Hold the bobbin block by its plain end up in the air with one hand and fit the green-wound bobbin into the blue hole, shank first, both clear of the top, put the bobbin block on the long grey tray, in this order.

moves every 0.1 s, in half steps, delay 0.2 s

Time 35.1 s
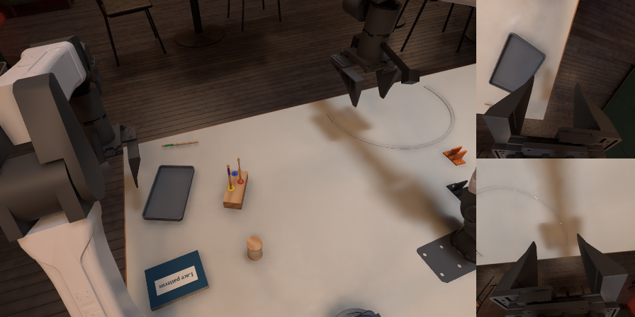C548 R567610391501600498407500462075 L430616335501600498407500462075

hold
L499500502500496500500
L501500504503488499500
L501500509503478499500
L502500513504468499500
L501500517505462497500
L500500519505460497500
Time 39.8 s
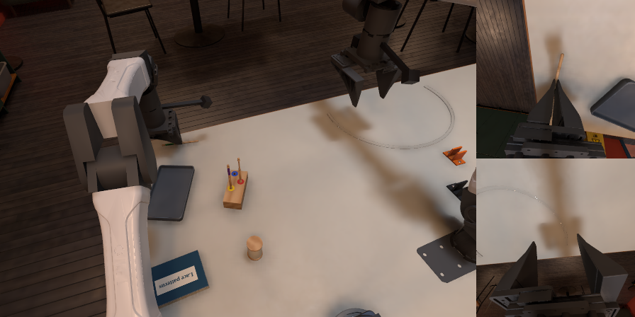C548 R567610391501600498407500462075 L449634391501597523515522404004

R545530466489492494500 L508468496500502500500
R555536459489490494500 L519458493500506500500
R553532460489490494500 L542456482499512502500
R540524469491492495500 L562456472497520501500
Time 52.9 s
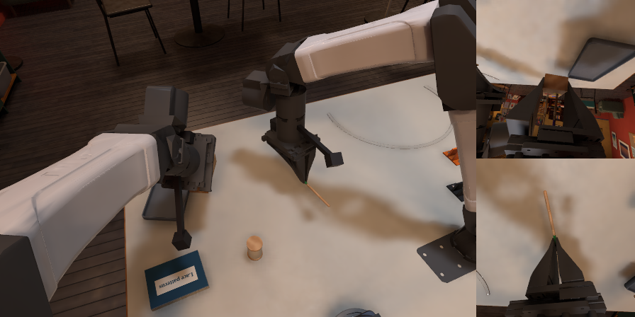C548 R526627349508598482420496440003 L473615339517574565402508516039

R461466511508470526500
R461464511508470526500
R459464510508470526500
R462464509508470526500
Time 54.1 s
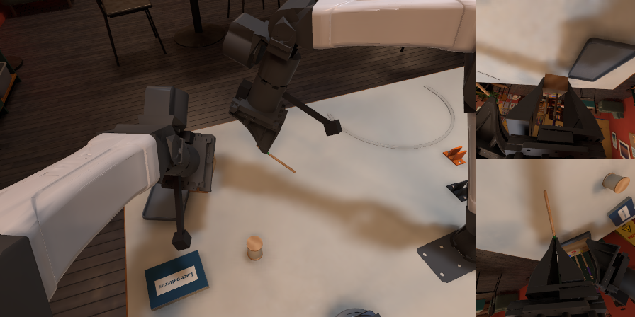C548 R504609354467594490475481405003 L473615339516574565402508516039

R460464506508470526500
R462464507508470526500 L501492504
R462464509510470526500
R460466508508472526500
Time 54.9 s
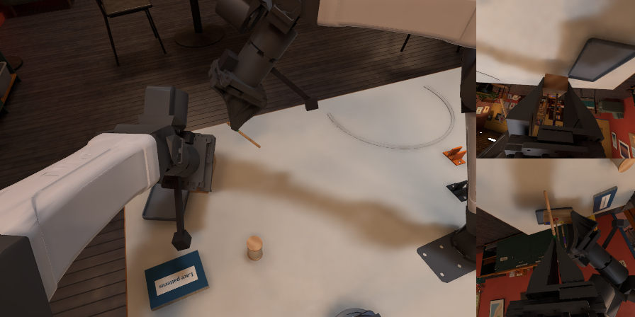C548 R489595357442579481520491402003 L473615339516574565402508516039

R477484507505484516500
R486492504503490509500
hold
hold
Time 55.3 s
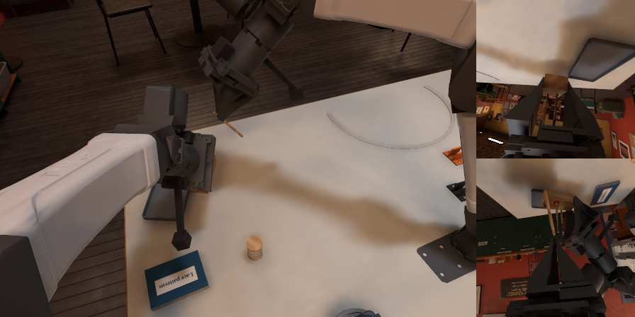C548 R484590359435572474536499407003 L473615339516574565402508516039

R497500503500500500500
hold
hold
hold
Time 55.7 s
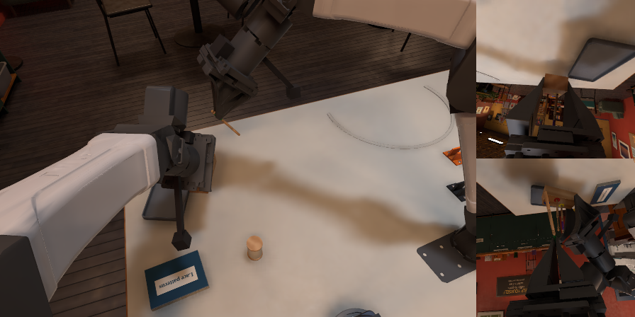C548 R483590358435571473538500407003 L473615339516574565402508516039

R493504502496500507500
R484506503491502516500
R477510501486502525500
R473508500482504530500
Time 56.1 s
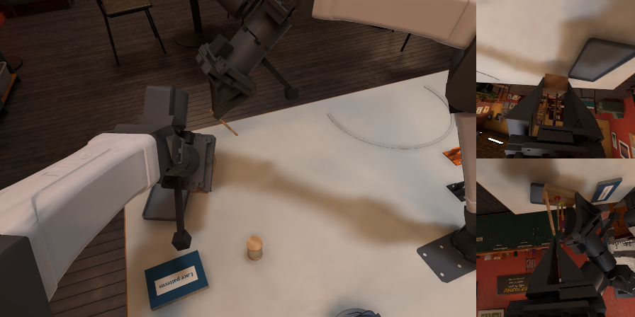C548 R482590359432568472538500407003 L473615339516574565402508516039

R471506499481504532500
R471502499483504532500
R473502500483502532500
R475504498481502532500
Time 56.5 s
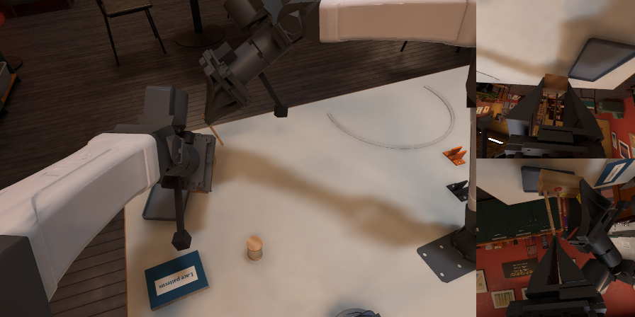C548 R476593359420550468535496407003 L473615339516574565402508516039

R479506500484502529500
R486504498487502521500
R495500496494500513500
R499496497
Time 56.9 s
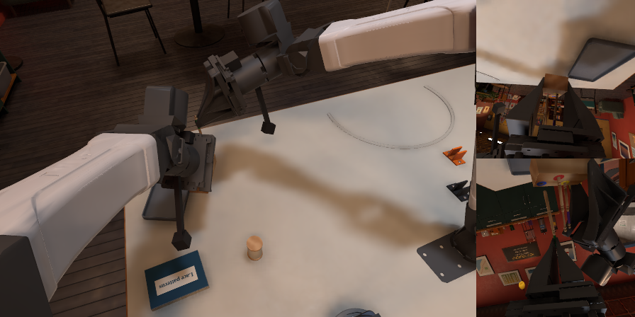C548 R471595359411529465535493406003 L473615339516574565402508516039

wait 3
R500498500
R497500501
R495504503
R491508503
R490508505
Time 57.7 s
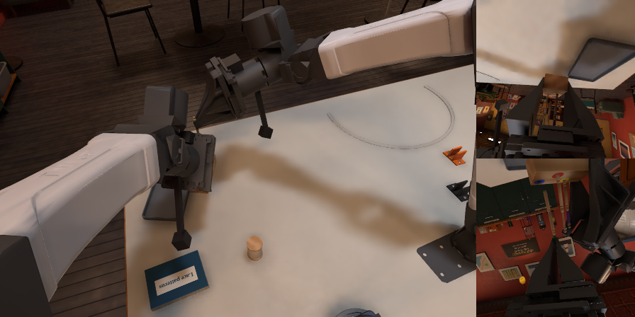C548 R470595358410525464535492407003 L473615339516574565402508516039

R491508503
R494504500
hold
hold
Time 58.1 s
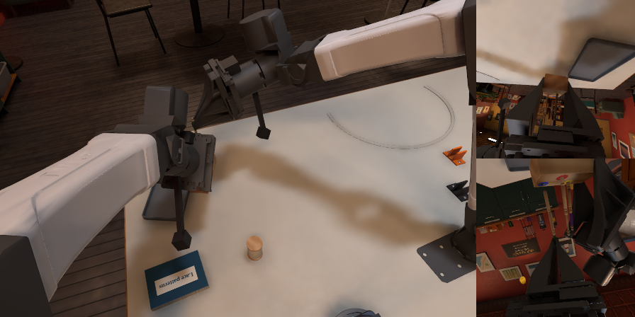C548 R468596359410525464535492407003 L473615339516574565402508516039

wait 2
R496504499
R494506498
R497510497
R499512497
R499512497
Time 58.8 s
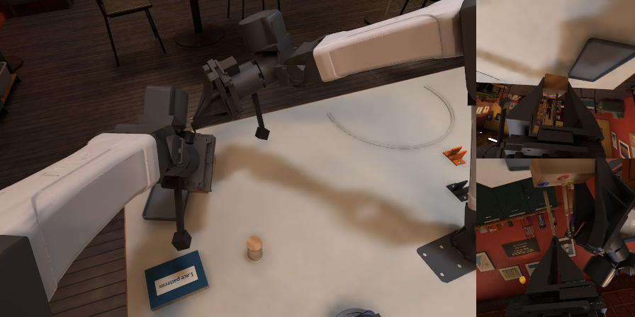C548 R468596359410525464535493407003 L473615339516574565402508516039

hold
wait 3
R500510500
R501512503
R503514499
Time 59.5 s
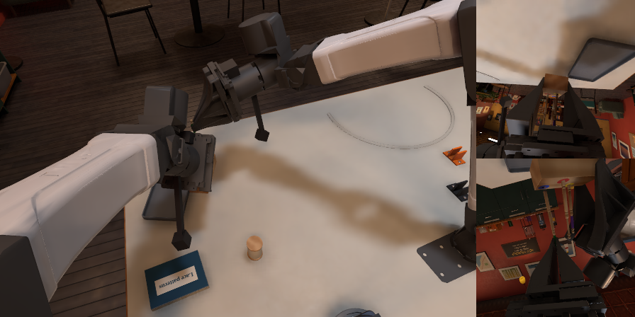C548 R468597359410525464535493407003 L473615339516574565402508516039

R501516498
R501518498
R500516500
R502514501
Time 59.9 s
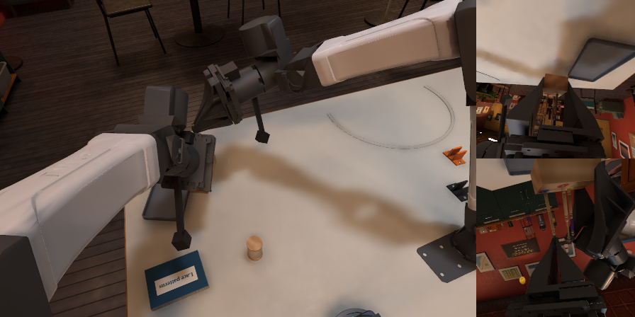C548 R468598359410525464535493407003 L473615339516575565402508516039

hold
hold
hold
hold
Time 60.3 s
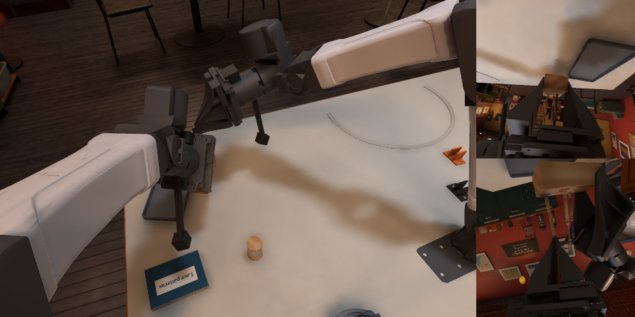C548 R468600359410525465535493407003 L473615339516575564402508516039

R500514500
R501520498
R501522498
R502522501
R502522501
R499520496
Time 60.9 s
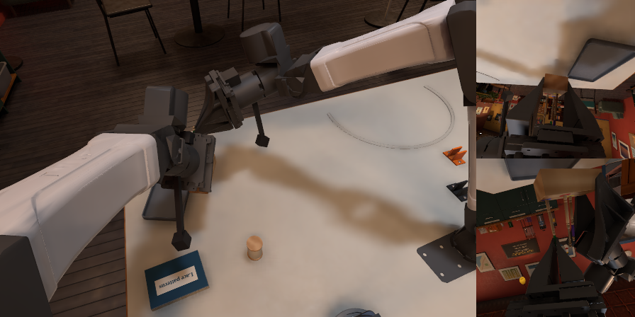C548 R468602358410525464535493407003 L473615339516575564402508516039

R501516498
hold
hold
hold
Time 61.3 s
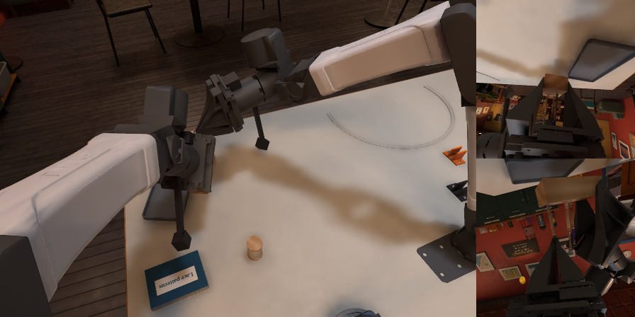C548 R468603359410524464535493407003 L473615339516575564402508516039

hold
R501514498499500497515
hold
R502516501
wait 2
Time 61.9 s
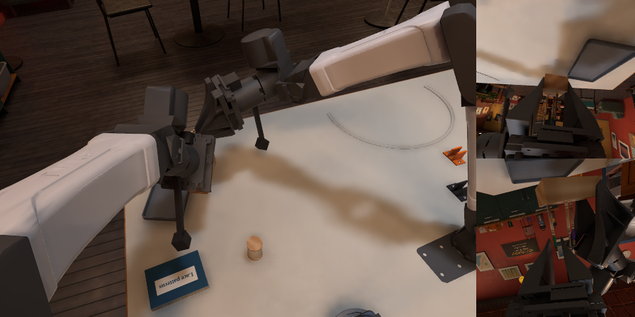C548 R468603358410524464535494407018 L473615339516575564402508516039

hold
R506506502 L486498506504500499500
R513500506501500498503 L467508506504498499500
R527492509500500500500 L444518505504496501500
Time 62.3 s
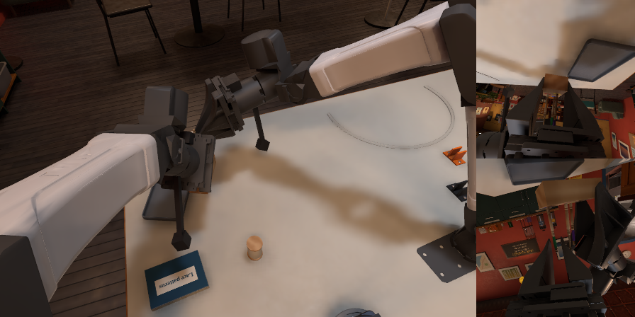C548 R468604359410524464535493407018 L472615339516575564402508516039

R539476517 L430524503506496502500
R544454520 L421528504506496502500
R541436517 L421530504504496501500
R529434509 L433524506504496501500
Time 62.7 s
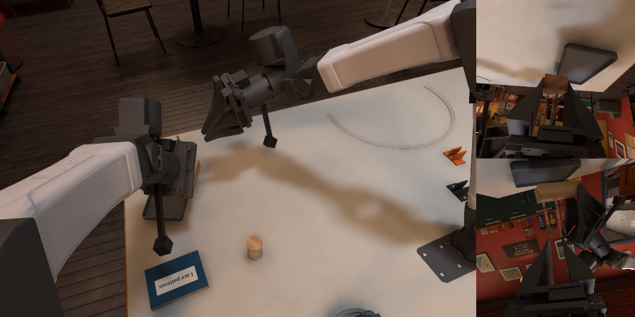C548 R474602361410525465535493407021 L461620338514574566401507514039

R514442502 L450516505504496501500
R504462499 L471506505
hold
R503492503
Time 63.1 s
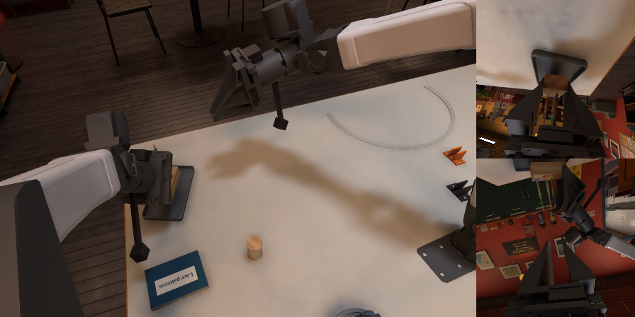C548 R478591363410524465535493407021 L449625339512574566401506511039

hold
hold
L504504508503500503500
L510512509504500506500
L508518507
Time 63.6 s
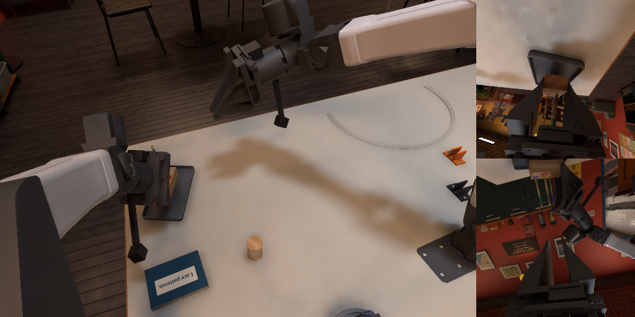C548 R479591363410525465535493407021 L448625339512574566401506511039

L506518506
L502514507
L502510507504500501500
hold
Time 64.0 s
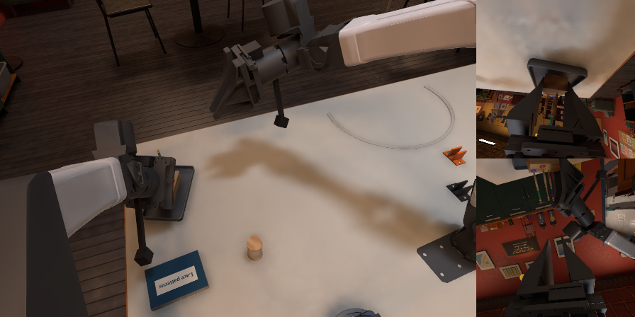C548 R479591363410525465535493407021 L450629339510574567401504511039

hold
hold
hold
hold
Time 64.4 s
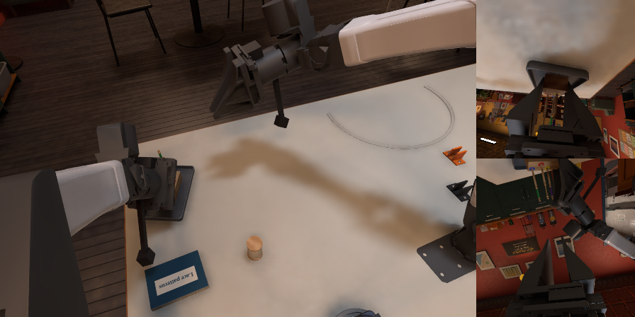C548 R479591363410525465535493407021 L450630339510573568401503511039

L499502502500500500517
hold
hold
hold
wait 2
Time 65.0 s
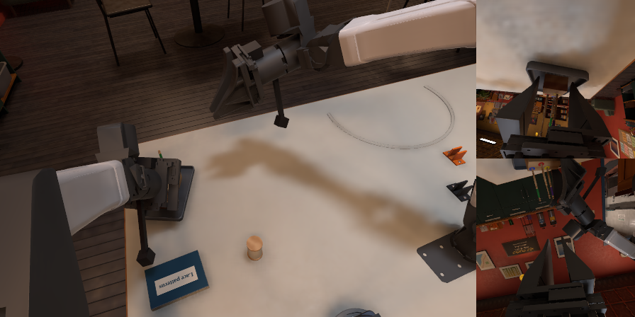C548 R479591363410525465535493407021 L450630339510573568401503511056

L500494500
L500488494
L500478487
L497470482502500501506
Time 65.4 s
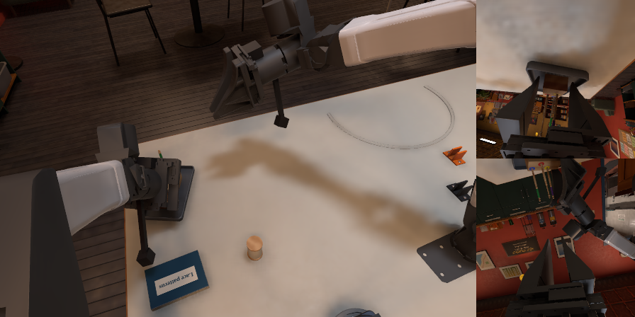C548 R479591363410525465535493407021 L450630339509573567401503511056

L495464475
L495460469502500501513
L497454463
L498448460500500500504
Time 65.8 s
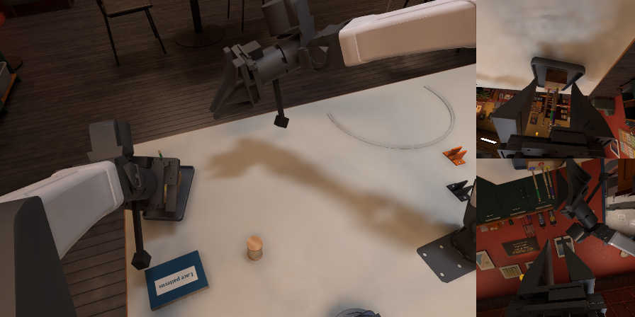C548 R479591363410525465535493407021 L449625336509573568401503511062

L500452462
L501460471
L502476482
hold
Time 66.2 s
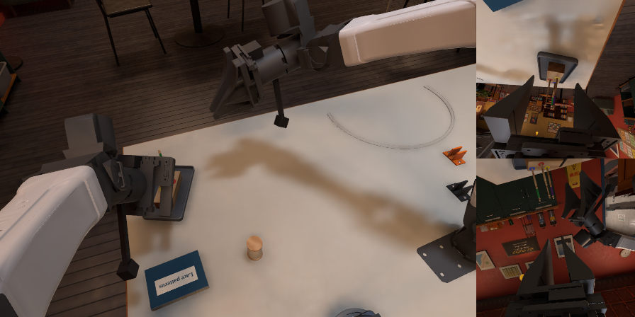C548 R479591363410525465535493407021 L449616328509573567401503511075

hold
hold
hold
hold
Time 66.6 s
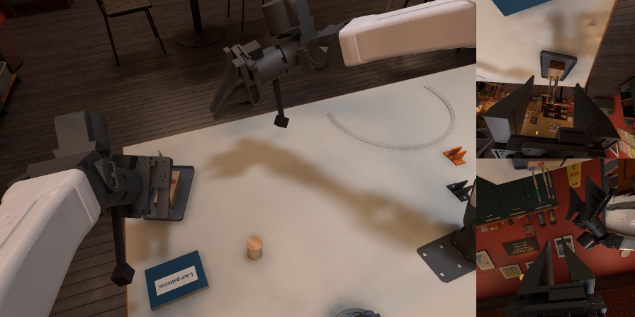C548 R479591363410525465535493407021 L449613326509573567401503511075

hold
hold
hold
hold
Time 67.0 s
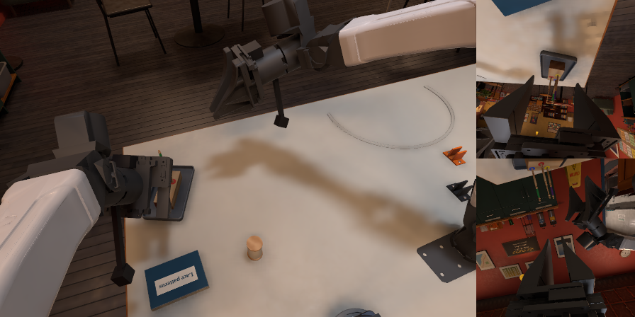C548 R479591363410525465535493407021 L449613326509573567401503511075

hold
hold
hold
hold
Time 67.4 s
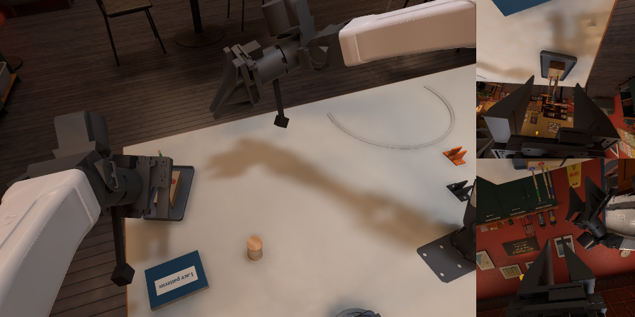C548 R479591363410525465535493407021 L449613326509573567401503511075

done
